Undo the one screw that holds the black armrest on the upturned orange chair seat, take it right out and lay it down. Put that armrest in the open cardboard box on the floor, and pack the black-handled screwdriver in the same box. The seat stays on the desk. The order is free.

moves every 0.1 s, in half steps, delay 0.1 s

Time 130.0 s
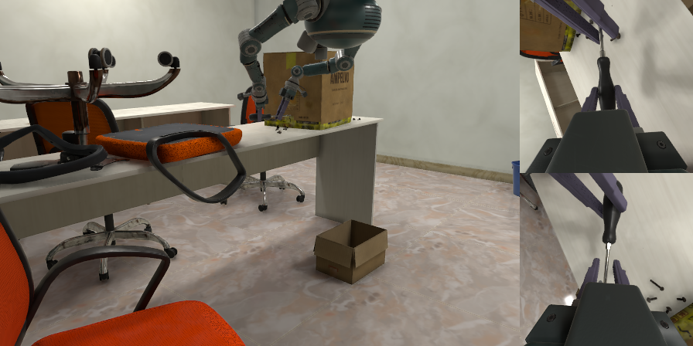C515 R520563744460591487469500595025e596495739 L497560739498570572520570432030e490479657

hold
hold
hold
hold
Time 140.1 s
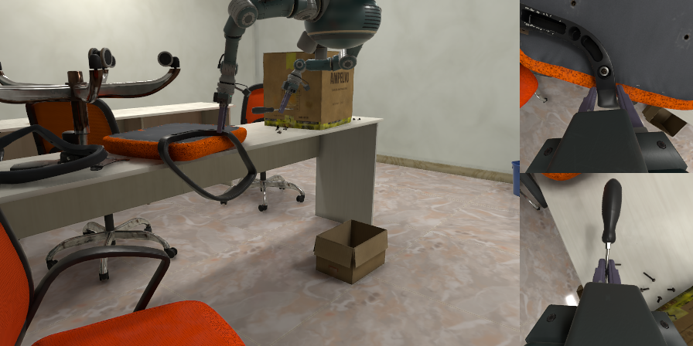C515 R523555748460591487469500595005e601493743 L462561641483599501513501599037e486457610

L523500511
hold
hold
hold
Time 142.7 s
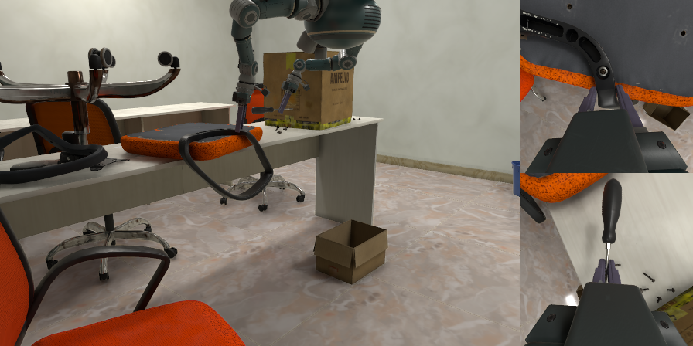C515 R523555748460591487469500595005e601493743 L478561642482598502517501598037e488457607

L529502499499516494500
L530502501499518494500
L530502501499520494500
L530502501500520496500
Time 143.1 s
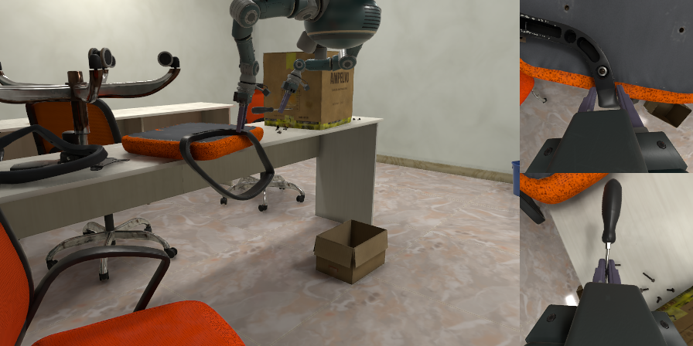C515 R523555748460591487469500595005e601493743 L480560642482598503522501598038e488457607

L530502503499522494500
L530502503499522494500
L529502504499524494500
L529502506500524496500
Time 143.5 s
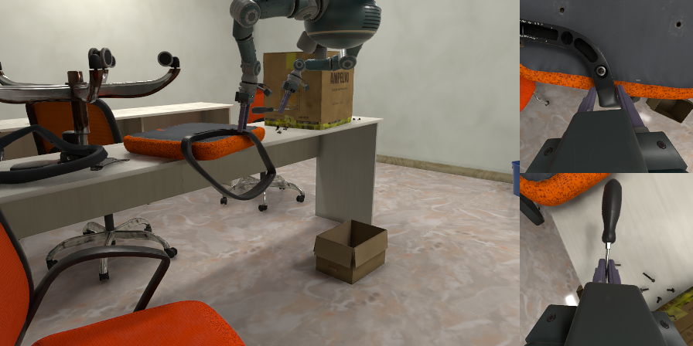C515 R523555748460591487469500595005e601493743 L481560642483598504528501596040e488457607

L529502506500524496500
L529502506500524496500
L528502506500522496500
L528502506500522496500
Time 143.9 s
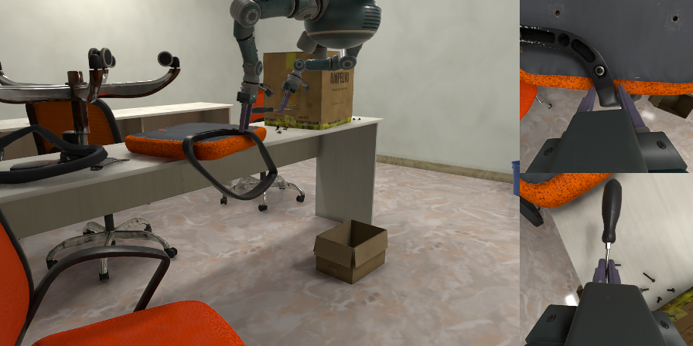C515 R523555748460591487469500595005e601493743 L483560642483598505534501594041e488457606

L528502506500522496500
hold
L523502506500518496500
hold
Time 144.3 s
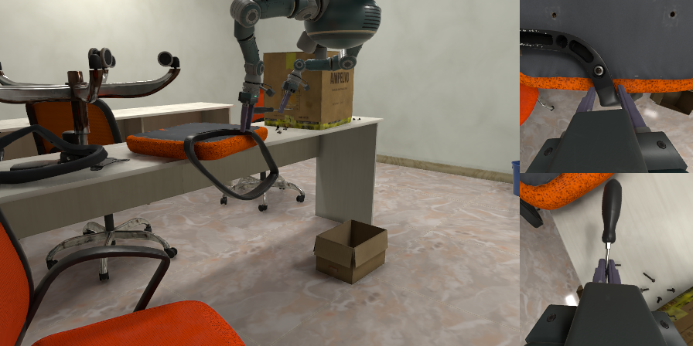C515 R523555748460591487469500595005e601493743 L484560642483598505537502593042e488457606

hold
L526502507500514496500
L529502508500512496500
L534502510500508496500
L538502508501504493500
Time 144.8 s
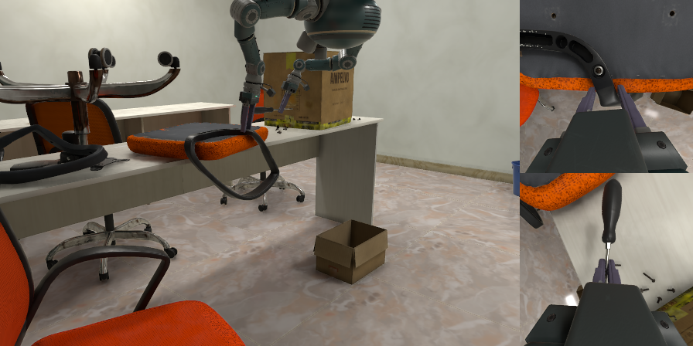C515 R523555748460591487469500595005e601493743 L485560643482598505537502593042e488458607

L540502509501500493500
L545502509501498493500
L546502508501496493500
L549502509503494492500
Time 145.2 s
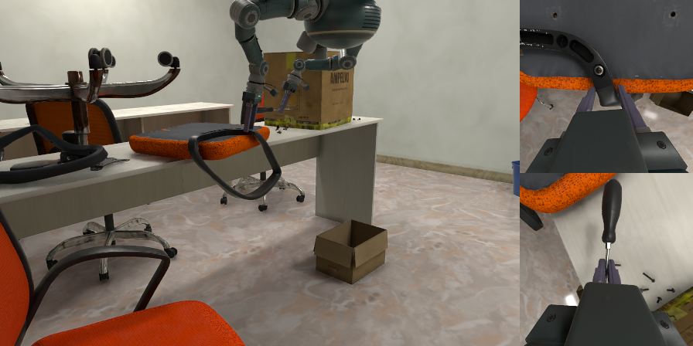C515 R523555748460591487469500595005e601493743 L488560643481598504533503594042e488459608

L551502508503494492500
L551502508503494492500
L547502506502496490500
R507500501 L546502506502496490500
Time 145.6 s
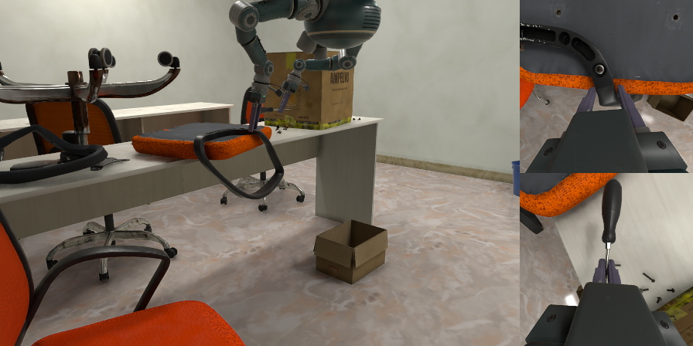C515 R523555748460591487469500595005e601493743 L492561645480598503526503597041e487461610

L543502506502498490500
L540502505502500490500
L536502505
hold
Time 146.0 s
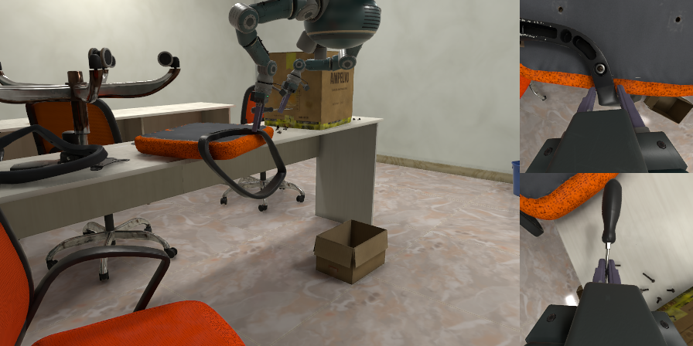C515 R523555748460591487469500595005e601493743 L495561645481598502521502598040e487462611

L528502502501504493500
hold
L521502503
hold
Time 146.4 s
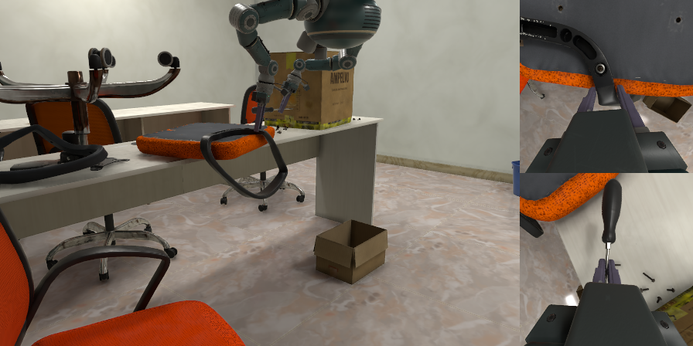C515 R523555748460591487469500595005e601493743 L496561645481598502521502598040e487462611

L519502502501506493500
L515502504
L513502505501510493500
L510502506
L505502506502514495500
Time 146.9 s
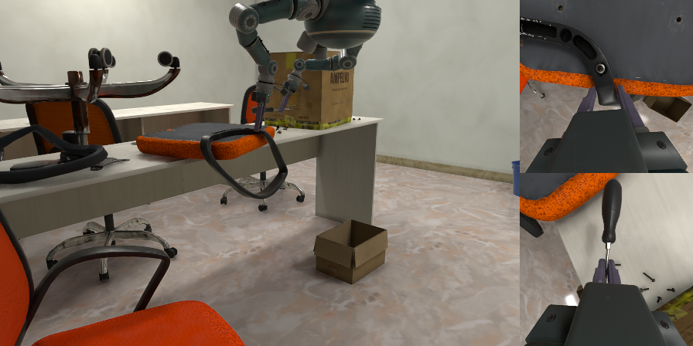C515 R523555748460591487469500595005e601493743 L496561645482598502521502598040e487462611

L500502509503516496500
L495502509503518496500
L490502512503520496500
L484502512502522499500
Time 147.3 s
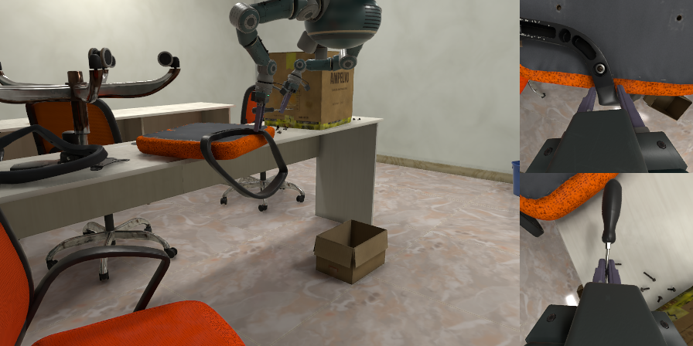C515 R524555747460591487469500595005e601493743 L496561645484599502523502597040e487461610

L478502515503522501500
L474500515504522503500
L469500518504522504500
L462500519505520506500
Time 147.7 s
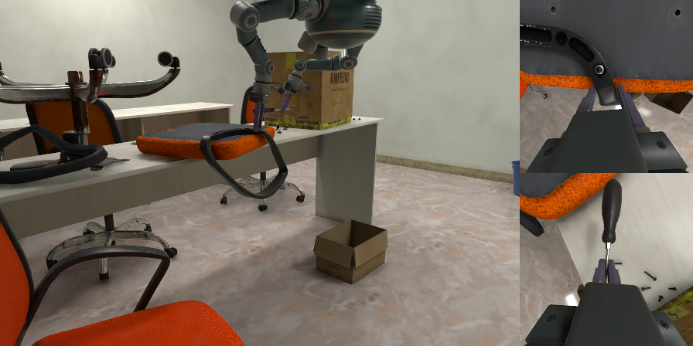C515 R524555747460591487469501595005e601493743 L495561645487599502529501596042e487460609

L459500520504520507500
L457500521504520507500
L455500522503520510500
L453498523504520512500
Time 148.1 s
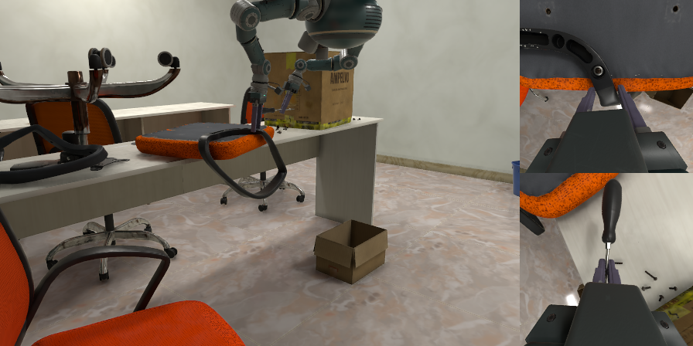C515 R524556747460591487469501595005e601493743 L494561645490599503534500594043e487459609

L453498523504520512500
L453498523505520511500
L455496522505520511500
L458496523
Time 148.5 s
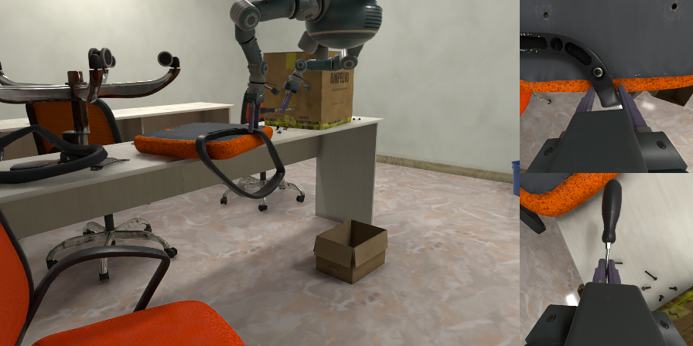C515 R525555747460591487469501595005e601493743 L491561646490599503538501592044e487459609

L460496522505518511500
hold
L468494520
hold
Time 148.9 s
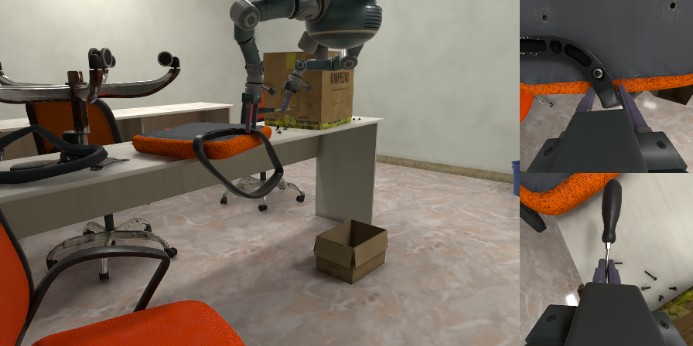C515 R524555747460591487469501595005e601493743 L489562647490599504541500591044e487459610

hold
hold
hold
hold
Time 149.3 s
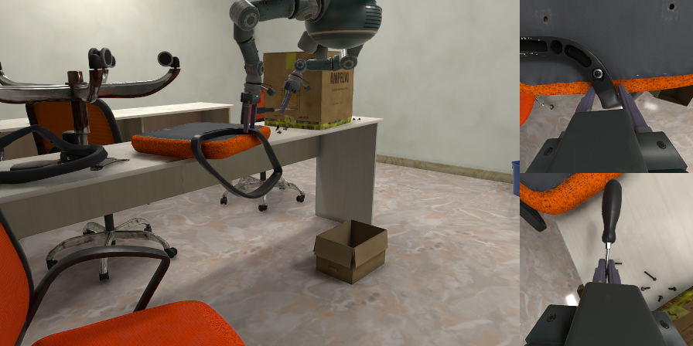C515 R524555747460591487469500595005e601493743 L487562647488599505542501591044e487459610

L487494513504504507500
L487494515504496507500
L489494514503488505500
L493494512503484505500
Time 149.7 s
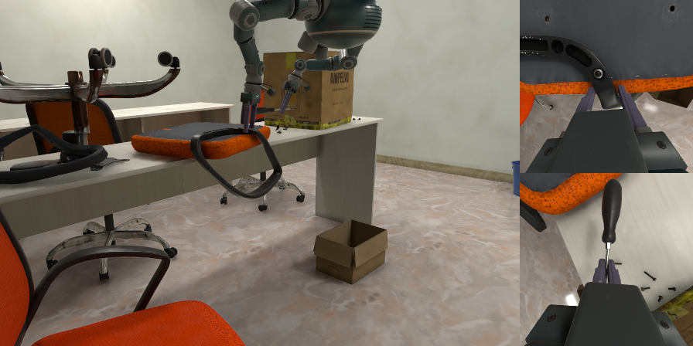C515 R524555747460591487469500595005e601493743 L487562647487599504538501593043e487460610

L495494513503478505500
L499494512504474503500
L504494512503472501490
L505494511503472501490
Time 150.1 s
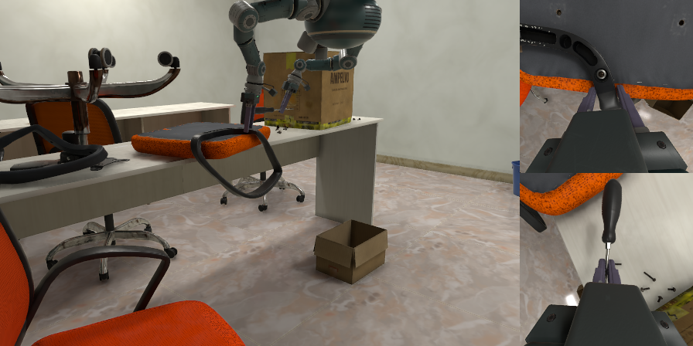C515 R523555748460591487469500595005e601493743 L487562648485599502522501598038e486461611

L506494508503474501490
L505494506503474501490
L504496504502476499490
L504496503500478500500
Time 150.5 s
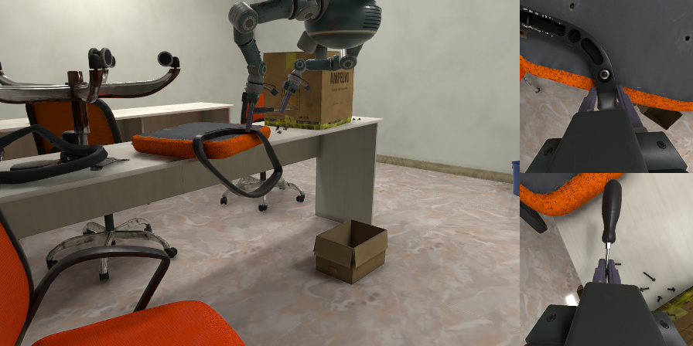C515 R523555748460591487469500595005e601493743 L487561649484599500506501600037e486462612

L502496499500484500500
hold
hold
L508496489
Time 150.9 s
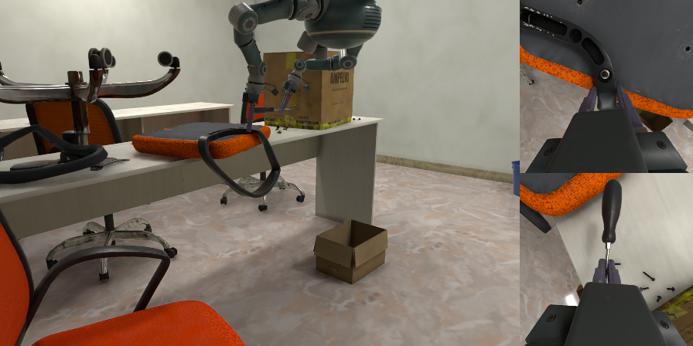C515 R523555748460591487469500595005e601493743 L487561649484599500498499600037e486462612

L513496485
L517494480
L519494480496498497518
L518494482
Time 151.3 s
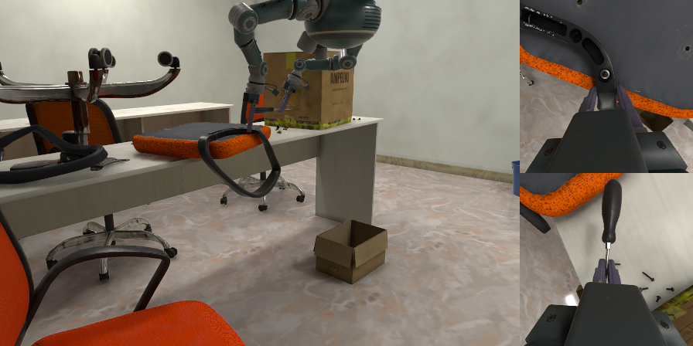C515 R523555748460591487469500595005e601493743 L488561648483599501499499600037e486462611

hold
L512496488
hold
hold
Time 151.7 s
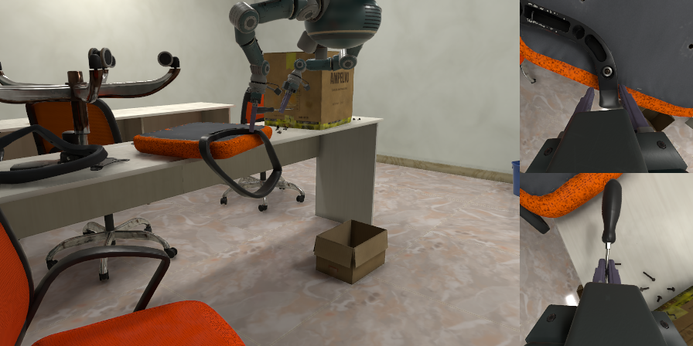C515 R524555748460591487469500595005e601493743 L490561646484599499498500600054e487461611

hold
hold
L500496500
L503478501
L507462501
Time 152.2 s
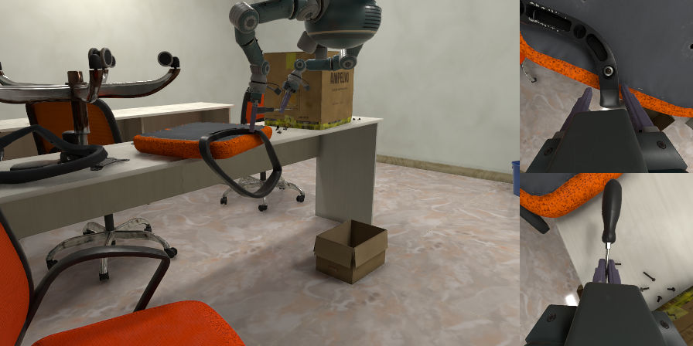C515 R523555748460591487469500595005e601493743 L490560646484599499497501600055e487461610

L504468500
hold
Le506506495
hold
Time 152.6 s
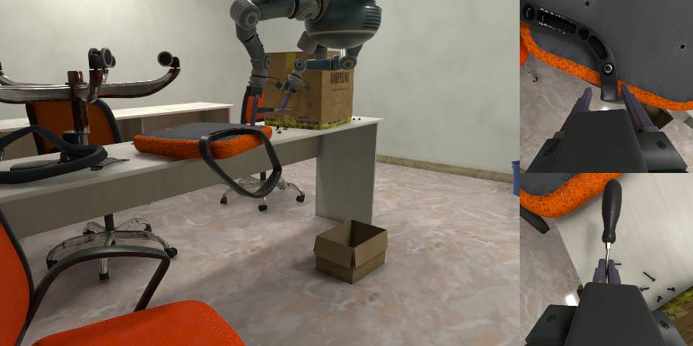C515 R523555748460591487469500595005e601493743 L491555646484599499497500600055e488459608

Le508506489
L498498501501500502500
Le510508488
L499500503
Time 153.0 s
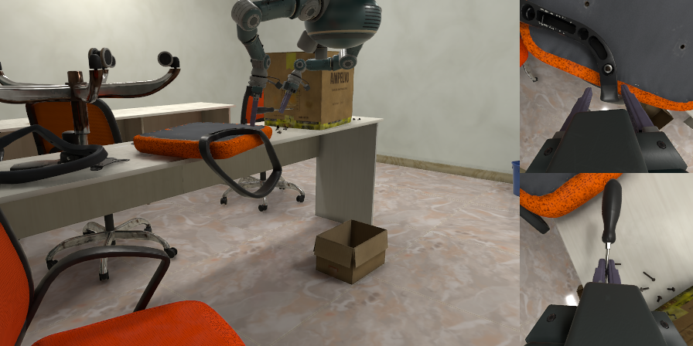C515 R523555748460591487469500595005e601493743 L491555646484599499497501600055e489460606

Le509510491
L499500503
Le509508491
hold
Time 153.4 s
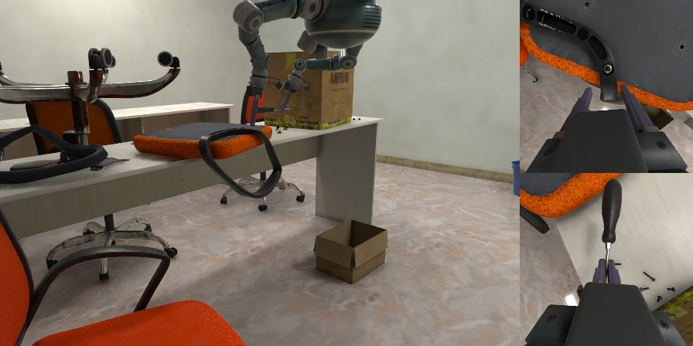C515 R523555748460591487469500595005e601493743 L491555646484599499497501600055e491462604

Le511510490
hold
Le513512487
Le514514488
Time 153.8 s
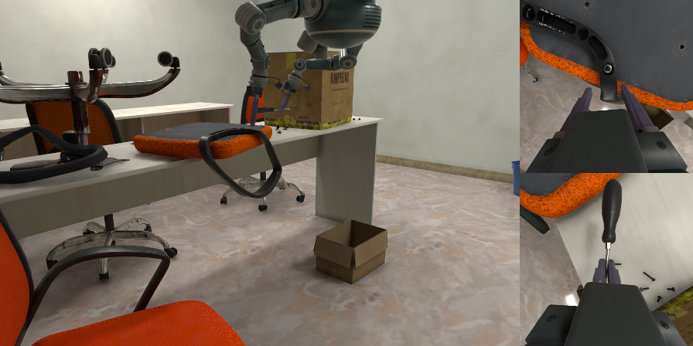C515 R523555748460591487469500595005e601493743 L491555646484599499497501600055e493463603

Le517516485
Le518516487
Le520518486
Le526522485
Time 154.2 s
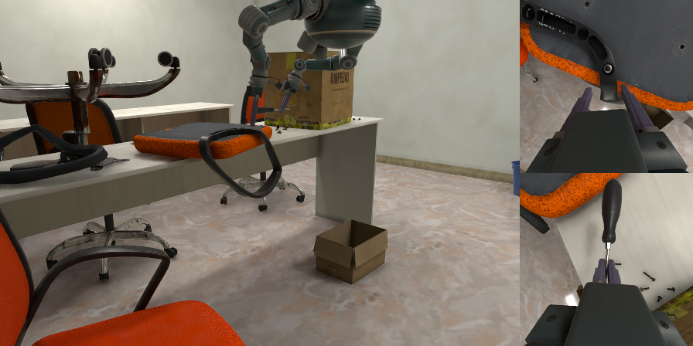C515 R523555748460591487469500595005e601493743 L491555646484599499497501600055e496467600

Le531528482
Le538532481
Le543538483
Le551542486
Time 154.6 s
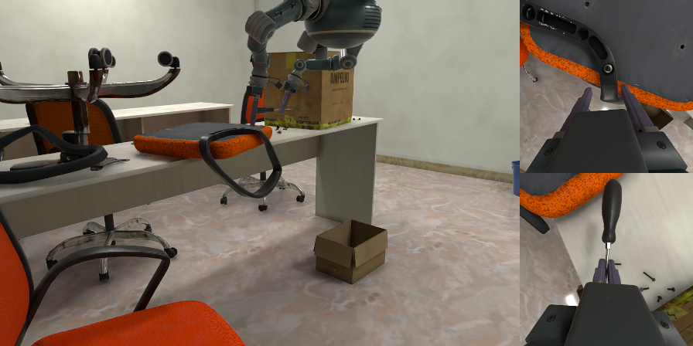C515 R523555748460591487469500595005e601493743 L491555646484599499497500600055e503473596

Le557546490
Le560548495
L499496494500502500460e557538494
L495480471500504504460e541496475
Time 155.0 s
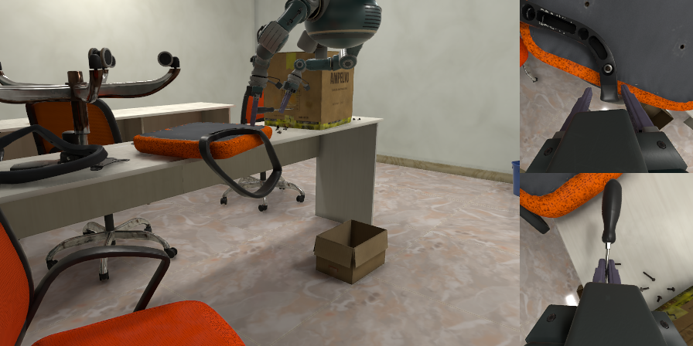C515 R523555748460591487469500595005e601493743 L491555646484599499497500600055e515481595

L489468445501508506460e532456457
L479480421501514511500e555450448
L469500406501516511460e585466456
L465514392500518513462e599480469
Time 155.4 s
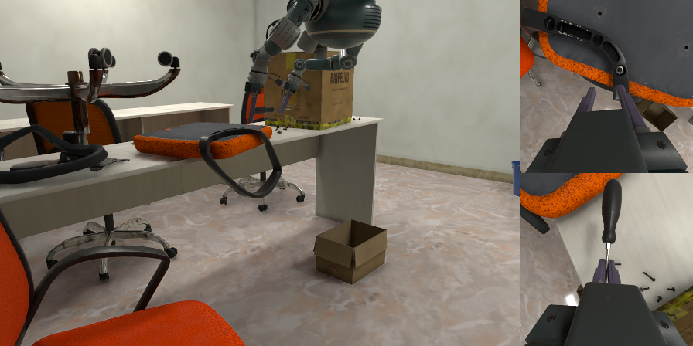C515 R523555748460591487469500595005e601493743 L488551635479598501504499600033e526474586

L461514390500518513500e591486482
L464514391501518515500e582498495
L467516396500518513500e565510506
L471526410499516512500e541518511
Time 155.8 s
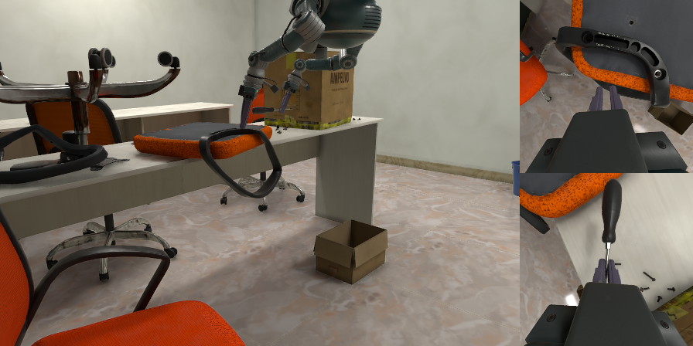C515 R523555748460591487469500595005e601493743 L481554613471596505516499599003e542472584

L474540430501512511500e519528515
L484556459501508506500e500534518
L494566483499504503500
L498560496
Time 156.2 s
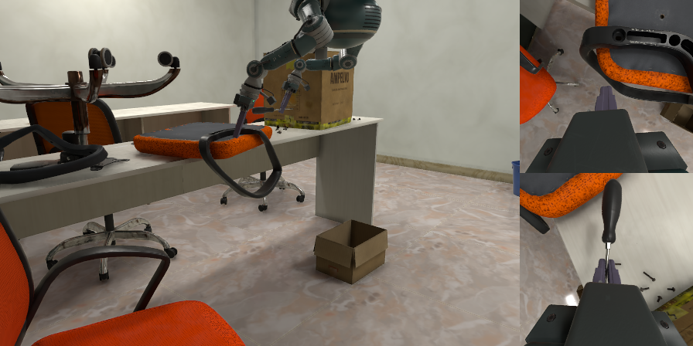C515 R523555748460591487469500595005e601493743 L477563601467594508523500597000e543478587

L500544500e496532520
L500524500
hold
hold
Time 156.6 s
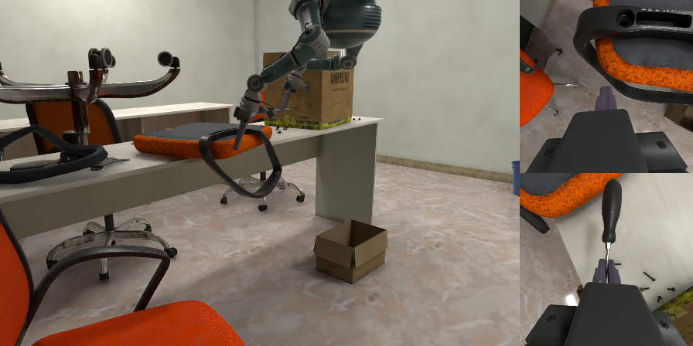C515 R523555748460591487469500595005e601493743 L477571600466594508523500597000e542483590

hold
hold
L488500508
L478500513
L470500517
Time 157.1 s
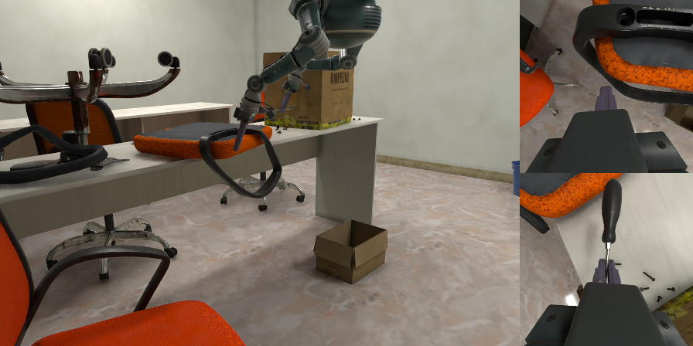C515 R524555748460591487469500595005e601493743 L476571601467594508524500597000e541483590

L472500516
L473500518
L465498524
L456498533
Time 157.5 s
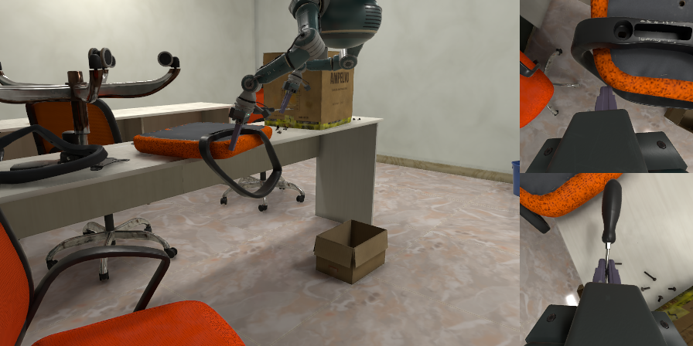C515 R524555747460591487469501595005e601493743 L473571602469595506523501597000e537485591

L450498538
L446496544
L450494547
L451494549
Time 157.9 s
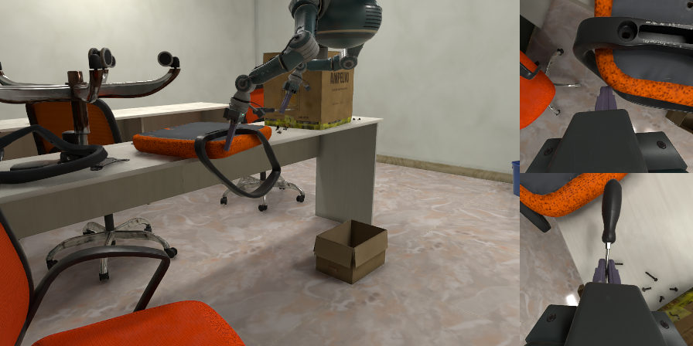C515 R524556747460591487469501595005e601493743 L467571604469595504523503597000e531487594

L454494547
L453492550
L453492550
L464492545
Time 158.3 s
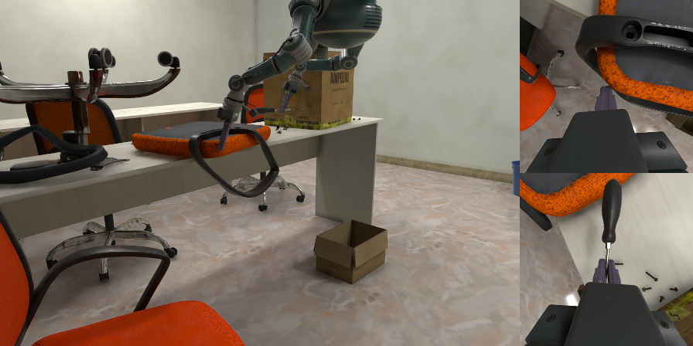C515 R524556747460591487469501595005e601493743 L461572608469595503522504597000e527489596

hold
hold
hold
hold
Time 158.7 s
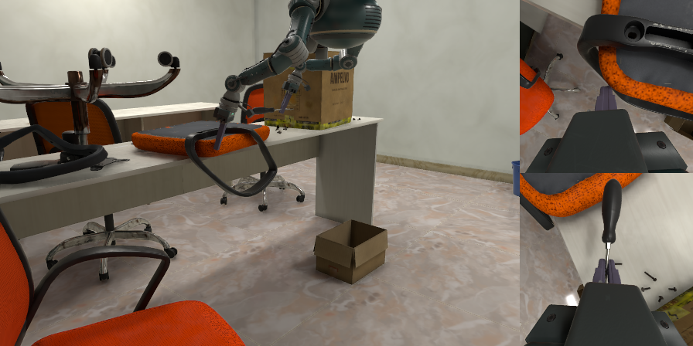C515 R524555747460591487469500595005e601493743 L459571610468595505523502597000e526489597

L490494516
L499490512
L512482505
L528470502504504500540
L539460503502506495540
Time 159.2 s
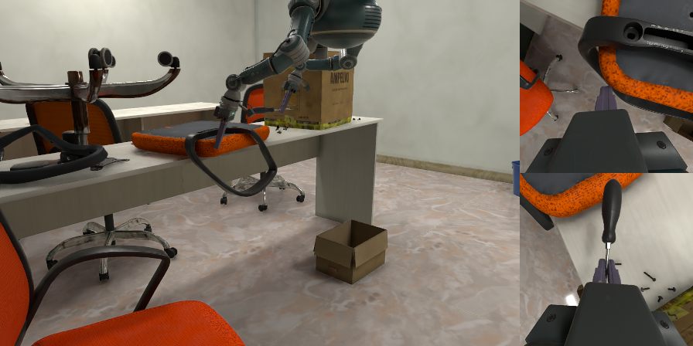C515 R523555748460591487469500595005e601493743 L460569611467594507523501597000e529487594

L545446509497510490540
L544430525496514487540
L544420543495520485540e509476482
L538420559495526485538e501496497
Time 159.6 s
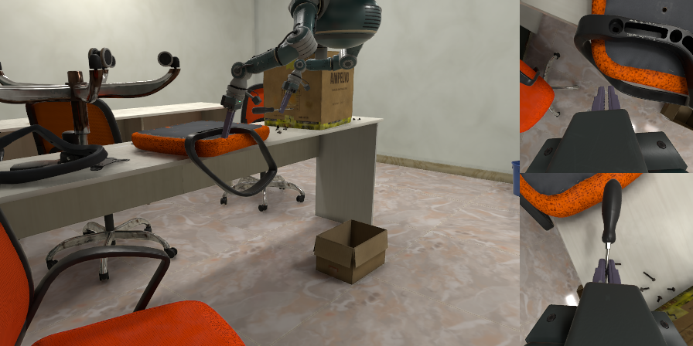C515 R523555748460591487469500595005e601493743 L469557614474596507531501595015e533481589

L531430572496530487500e484508508
L518442582495536489500e460504509
L511452586496538493500e442496509
L508456588496538496500e430492512
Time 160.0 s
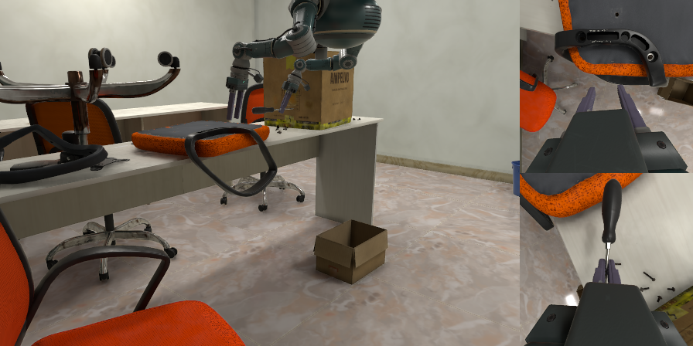C515 R523555748460591487469500595005e601493743 L474544628483598508551502586048e527481590

L508456588497538495500
L506456589497538495500e412478526
L508456588496538493500e406470531
L507458586496538493500
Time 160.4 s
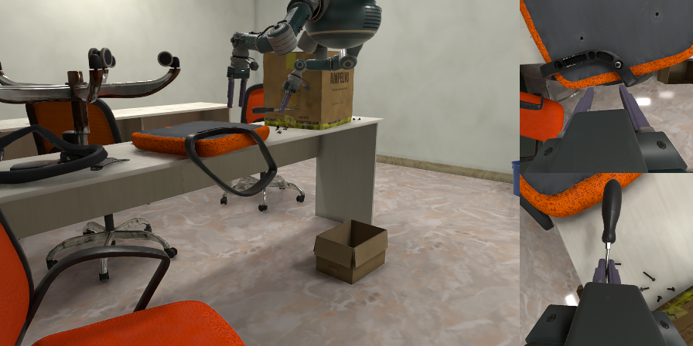C515 R523555748460591487469500595005e601493743 L476535646489599509571502570048e510477595

L508460583497536495500
L507462577498532496500
L505468564498528496500
L502476548498520496500
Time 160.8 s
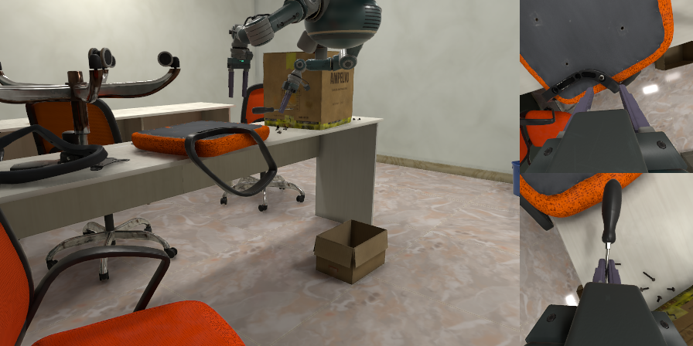C515 R523555748460591487469500595005e601493743 L477528661493600507586502551048e495472605

L502486530501512497500
hold
L500498504502502499500
hold
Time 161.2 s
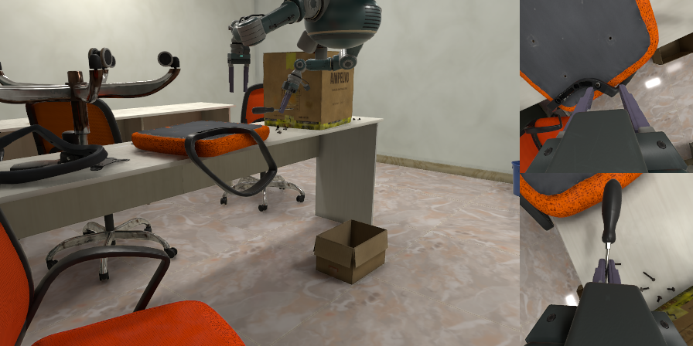C515 R523555748460591487469500595005e601493743 L478525666495600507590501545048e493473608

hold
R500498500
R500488500e502490499 L500490500e501492502
R500472500e502474499 L500474500e501474502
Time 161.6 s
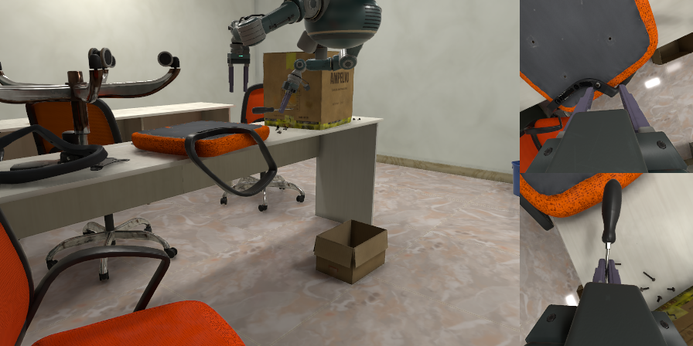C515 R523554748460591487469500595005e601493743 L478524666496600508590501545048e493472608

R500458500e502460499 L500458500e500460500
R500454500e500456500 L500454500e500454500
R500462500e499458498 L500462500e501460502
R500478500e499474498 L500478500e501474502
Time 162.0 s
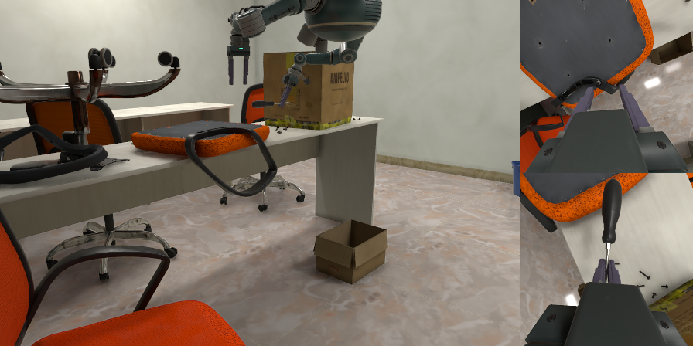C515 R523546748460591487469500595005e601484743 L478516666496600508590501544048e493464608

hold
hold
hold
hold
